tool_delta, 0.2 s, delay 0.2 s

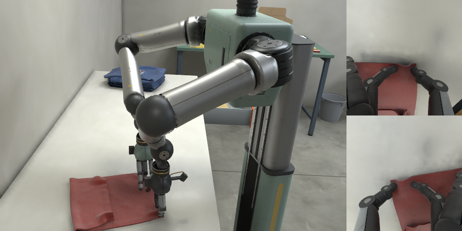R -82 806 1204, 0 100 1, 21 1 -98, 29, tips 0 -25 145, 23 103 129, 0 22 146, -23 100 131. L -13 806 999, -1 100 -1, 24 0 -97, 27, tips 0 23 145, 23 -103 129, 0 -22 146, -23 -100 131. Base. Camera 1625, 2 41 91, 100 -5 0

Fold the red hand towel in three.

R501503504500500500491t500505500i500500500m500495501r500503497 L499497503500500500489t500494500i500500500m500506500r500498498
